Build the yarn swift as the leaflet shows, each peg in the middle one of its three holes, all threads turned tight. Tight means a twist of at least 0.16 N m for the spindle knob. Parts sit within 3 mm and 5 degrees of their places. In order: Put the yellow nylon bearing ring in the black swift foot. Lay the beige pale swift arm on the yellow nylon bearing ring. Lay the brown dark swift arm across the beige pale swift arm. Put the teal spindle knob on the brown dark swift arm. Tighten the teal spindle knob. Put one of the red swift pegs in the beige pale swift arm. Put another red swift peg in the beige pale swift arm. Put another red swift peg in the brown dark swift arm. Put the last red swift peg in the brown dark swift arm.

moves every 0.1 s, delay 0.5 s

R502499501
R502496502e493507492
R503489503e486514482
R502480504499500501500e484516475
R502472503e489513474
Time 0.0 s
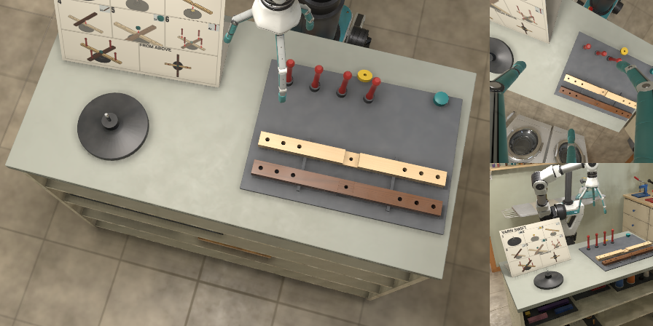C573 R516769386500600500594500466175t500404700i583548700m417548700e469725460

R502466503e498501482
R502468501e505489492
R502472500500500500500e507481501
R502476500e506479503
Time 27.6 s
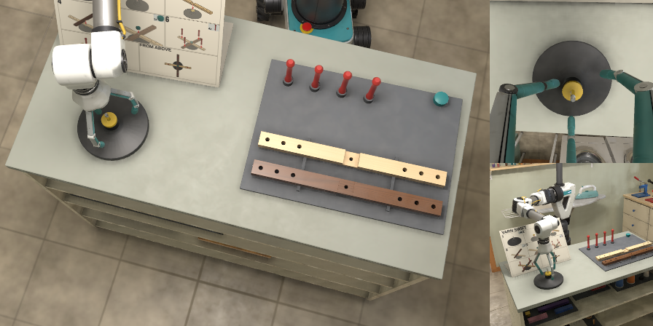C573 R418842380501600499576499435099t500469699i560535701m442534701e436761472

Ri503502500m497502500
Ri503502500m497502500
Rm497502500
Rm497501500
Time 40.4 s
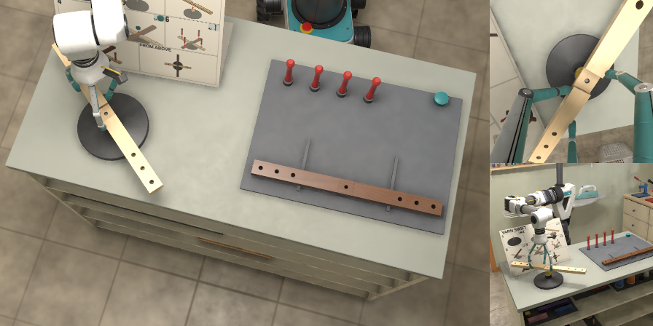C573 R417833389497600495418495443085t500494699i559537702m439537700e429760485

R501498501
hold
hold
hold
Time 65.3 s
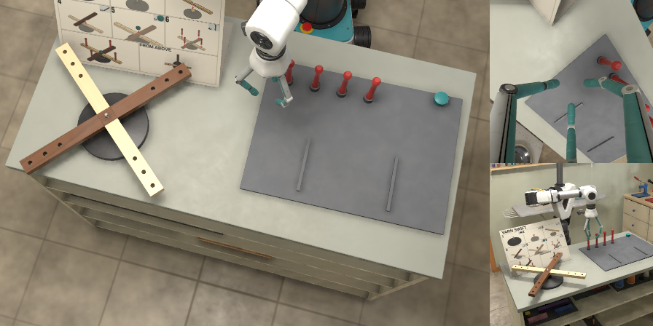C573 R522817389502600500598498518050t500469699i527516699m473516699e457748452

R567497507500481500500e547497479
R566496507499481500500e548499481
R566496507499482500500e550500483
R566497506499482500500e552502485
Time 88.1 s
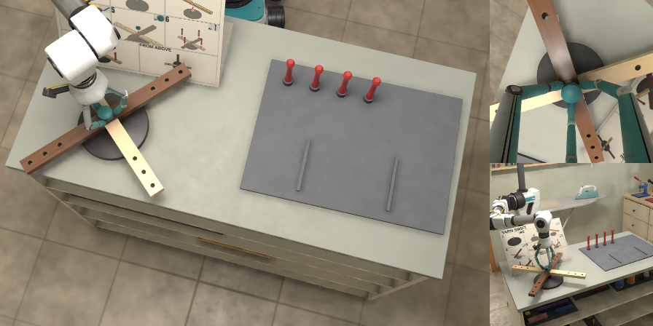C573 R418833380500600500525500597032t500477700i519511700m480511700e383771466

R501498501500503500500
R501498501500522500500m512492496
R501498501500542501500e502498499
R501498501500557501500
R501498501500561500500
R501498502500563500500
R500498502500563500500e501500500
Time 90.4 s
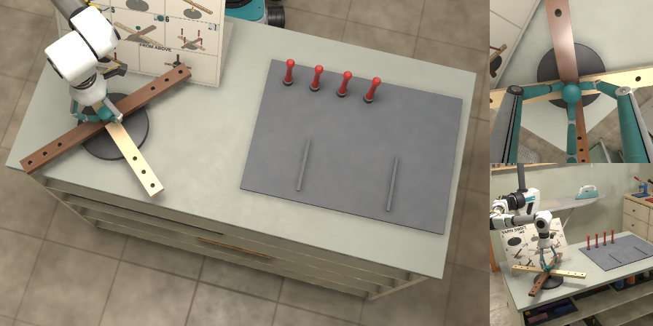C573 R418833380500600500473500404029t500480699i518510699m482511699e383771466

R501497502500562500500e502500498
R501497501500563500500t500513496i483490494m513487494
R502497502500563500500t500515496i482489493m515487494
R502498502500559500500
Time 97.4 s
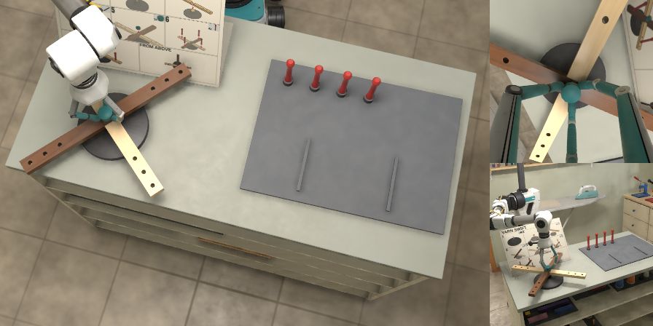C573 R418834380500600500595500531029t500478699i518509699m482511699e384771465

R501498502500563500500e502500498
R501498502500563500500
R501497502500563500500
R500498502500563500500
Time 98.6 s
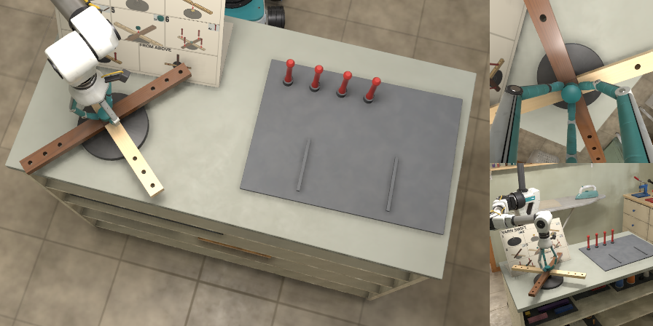C573 R419834380500600500455500411029t500479699i518510699m482511699e384771465

R501497502500563500500
R501497502500563501500
R502497502500551501500
R502497502500530500500i478492492m518487493
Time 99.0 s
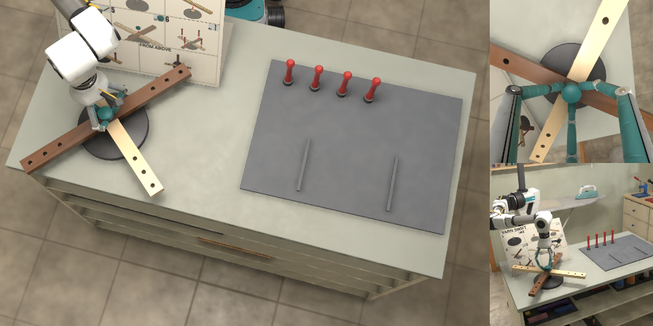C573 R418834380500600500405501469029t500479698i518510699m482511699e384772465

hold
hold
hold
Rt500510498i484493495m514491495
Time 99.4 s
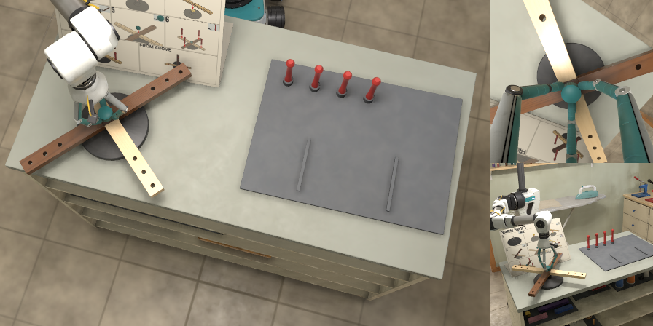C573 R418834380500600500411500545029t500479698i518510699m482511699e384772465

R502498502500498500500t500503499i494498498m505497498
R502498502500491500500t500499500i501500500m499500500
R502498502500481500500t500499500i501501500m499501500e501498500
R501498502500464500500t500499500i501501500m499501500
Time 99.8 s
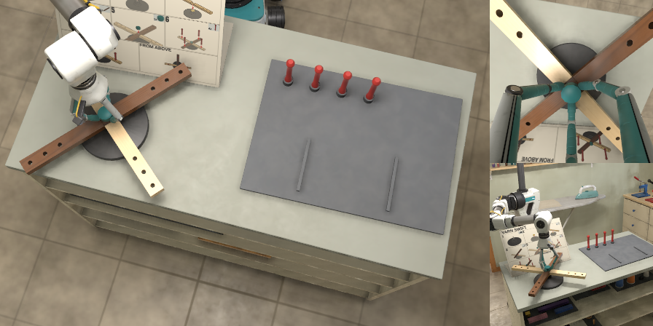C573 R418834380500600500420500560029t500479698i517510699m482511699e384772466

R501498502499449500500t500498500i501500500m498501500
R501499501500439500500t500496500i503501500m497502500
R501499501500436500500t500498500e502500499
R501499501500435500500
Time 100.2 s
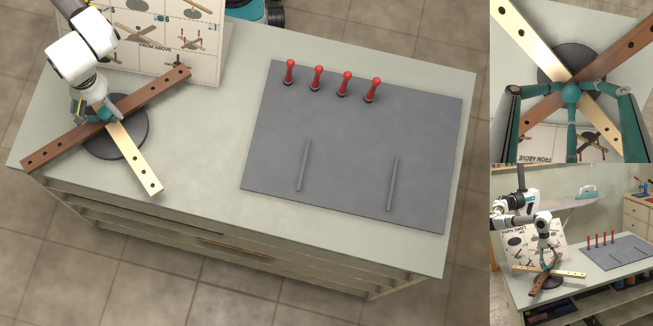C573 R418834380501600500414500551033t500477699i520512700m481512699e384772465

R501498501500435500500t500499500i502501500m498501500
R500499502500435500500
R501499501500435500500e501500500
R501499501500435500500t500499501
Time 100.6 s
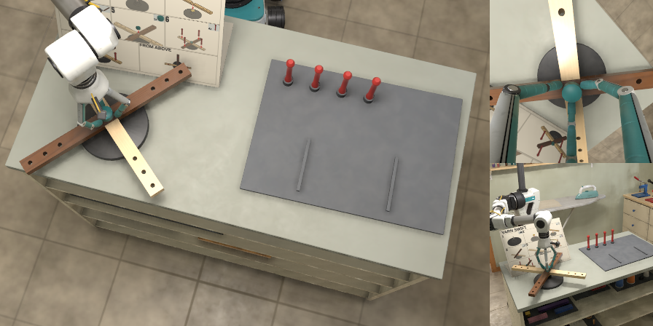C573 R419834380500600500401501485039t500474699i522513700m478513699e384772465

R501498501500435500500
R501498501500435500500e501500500
R501499501500435500500
R501498501500435500500
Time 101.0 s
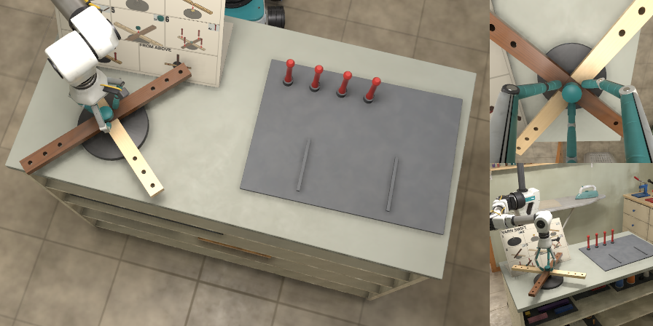C573 R418834380500600501444501417043t500473699i524514700m476514699e384772465

R501498502500435500500e502500498
R501498502500435500500
R501498502500435500500
R501499501500435500500e501501500
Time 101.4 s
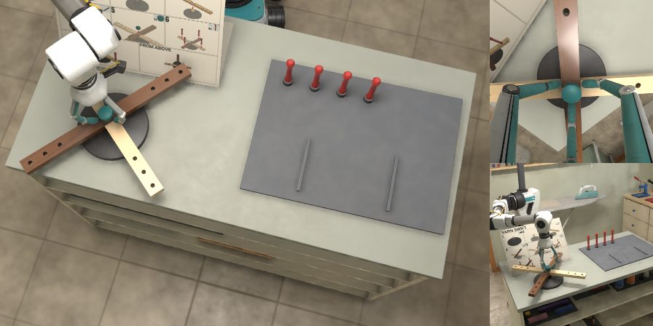C573 R418834380500600500522500402044t500472700i524514700m476514699e384771465

R501499501500435500500
R501498501500435500500
R501498501500435500500e501500500
R501499501499435500500
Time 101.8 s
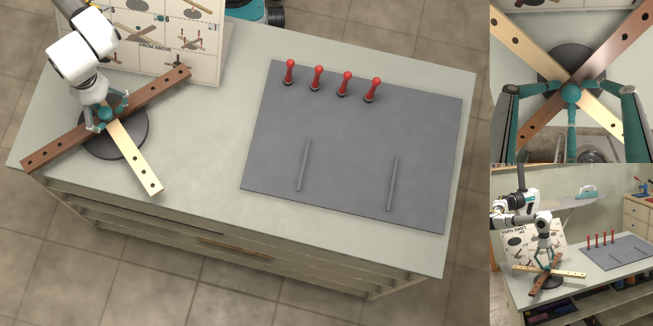C573 R418833380500600500586500449044t500472700i524514700m476514699e384771465

R501499501499435500500
R501498502500435500500
R501498502500439500500e501499499
R501498501500457500500
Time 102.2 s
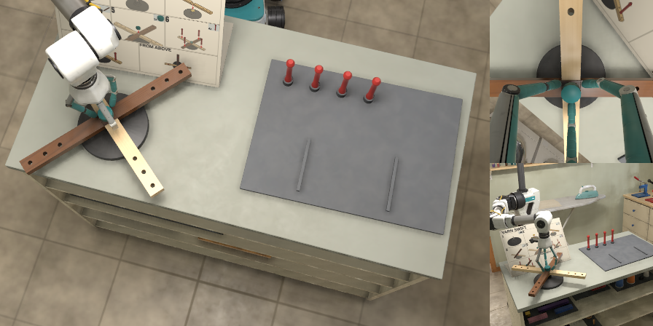C573 R418834380500600501596500528044t500472700i524514700m476514699e384771465

hold
hold
hold
hold
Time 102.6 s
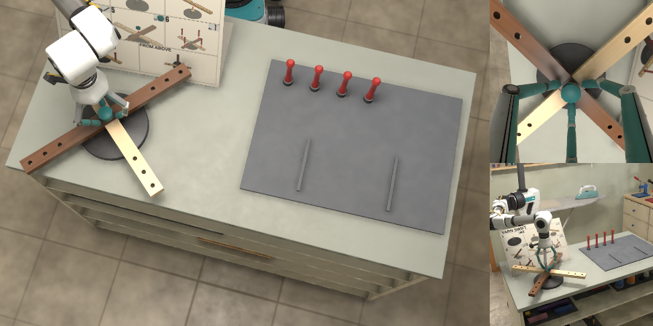C573 R418834380500600500547500588044t500472700i524514700m476514699e384771466

Rt500506500i495497500m504497501
hold
Rt500506500i495497500m504497500
Rt500506500i495497500m505497500
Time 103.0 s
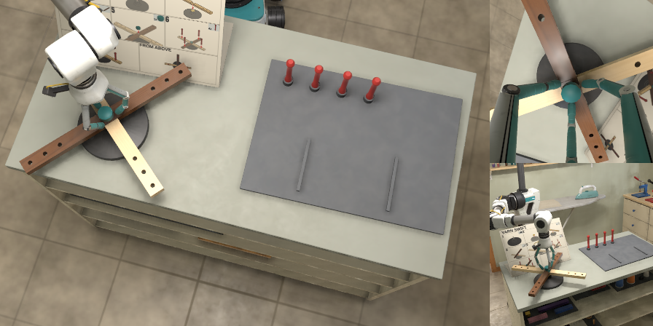C573 R418834380500600500530500595044t500472700i524514700m476514699e383771466

Rt500501500i495497500m506497500
Rt500504498i496497498m505497498
Rt500511496i489493495m512493495
Rt500517494i482490492m518489492
R501498501500511500500t500517495i480489493m520488493
R501498502500532500500
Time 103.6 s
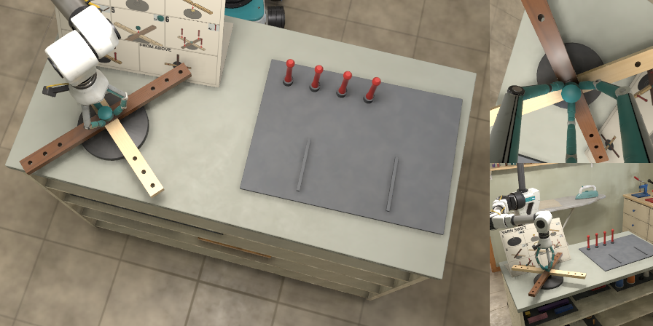C573 R418833380500600500530500595032t500478700i518511700m481511701e383771466

R501498502500550500500
R501498502500559501500m519489493e502500499
R501498502500561501500
R501498502500562500500
R501498502500562500500
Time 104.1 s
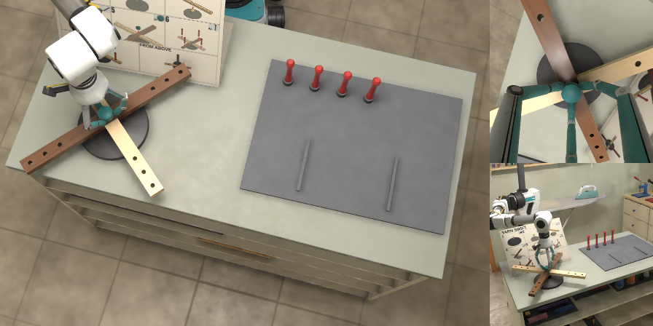C573 R418834380500600500537500593029t500479699i518510699m482511699e384771466

R501498502500562500500e501500500
R501498502500562500500
R501498502500562500500
R501498502500562500500e502500498
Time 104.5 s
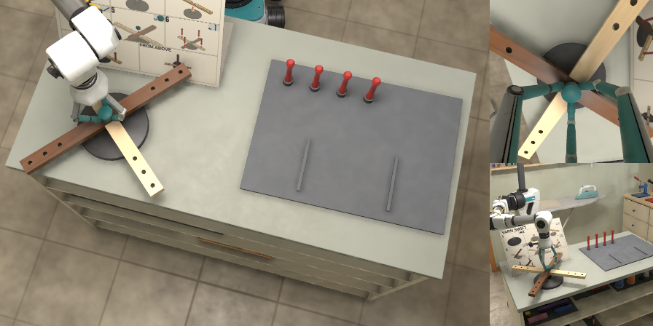C573 R418834380500600500589500545029t500479699i518510699m481511699e384771466

R502498502500562500500t500515496i481487493
R502498502500562500500
R502498502500562500500
R502498501500562500500e502500499
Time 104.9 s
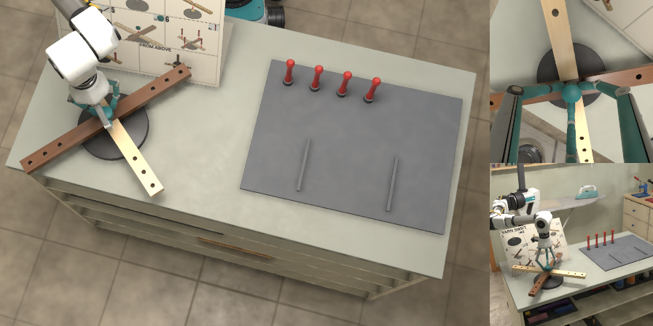C573 R418834380500600500595500469029t500480699i518511699m481511699e383771466

R502498501500562500500
R502498501500562500500
R502498501500562500500
R502498501500562500500e501500500
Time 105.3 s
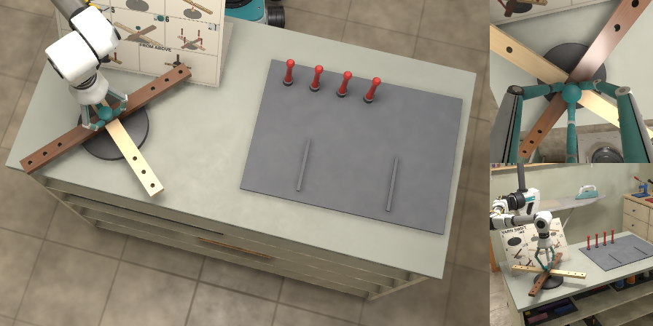C573 R418834380500600500546500411029t500480699i518511699m482511699e383772466

R502498501500562500500
R501498501500562500500
R501498501500562500500
R501498501500562501500i480489492e501500500
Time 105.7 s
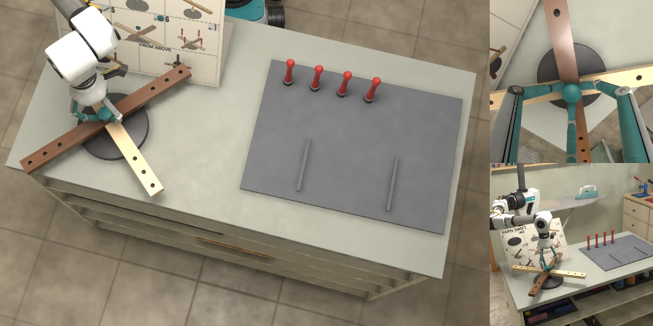C573 R418834380500600500471500404029t500480699i518510699m482511699e384772465

R501498501500562501500
R501497501500562500500
R501497501499562500500e500500500
R501498502499550500500
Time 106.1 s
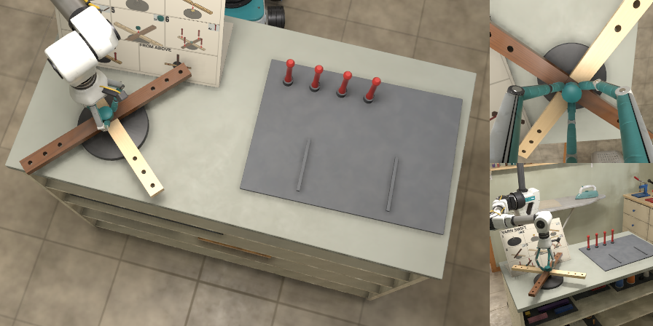C573 R418834380501600500412501452029t500480699i518510699m482511699e384772465

R501497502500530500500
R501498502500512500500
hold
hold
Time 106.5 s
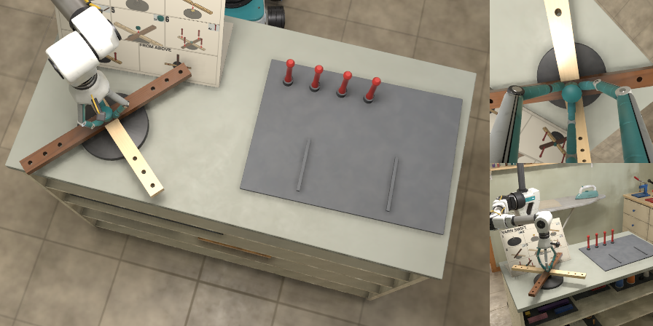C573 R418834380500600500404500528029t500480699i518511699m482511699e384772466

hold
hold
hold
R500497502
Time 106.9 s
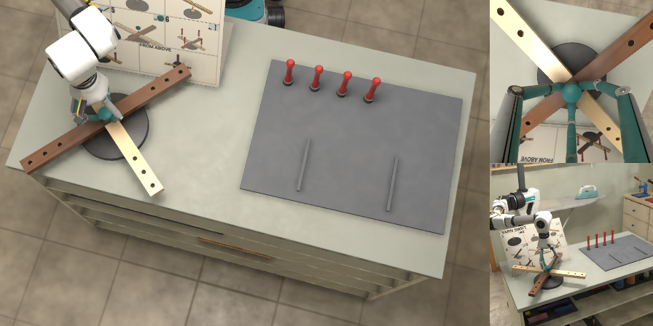C573 R419834380500600500420500560029t500480699i518510699m482511699e383772466

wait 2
R501498502t500508498i489495497m510495497
R501498502500499500500t500501500i500501500m500501500
R501499502500492500500t500499500i501501500m499500500
R501499502500482500500t500499500i501501500m498500500
R501499501500464500500t500498500i501501500m498501500
R501499501500449500500t500498500i502501500m498502500e502499498
R501499501500440500500t500495500i505502500m496503500
R501498501500437500500
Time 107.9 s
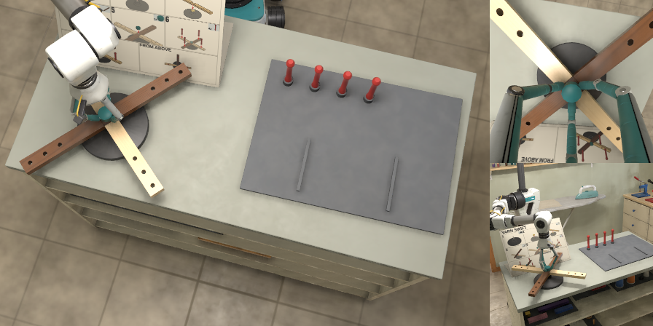C573 R418834380500600500419501559032t500478700i520511700m481512700e383772466

R501498502500437500500i502501500
R501498502500437500500m499500500e502500499
R501499501500436500500
R501498501500436500500
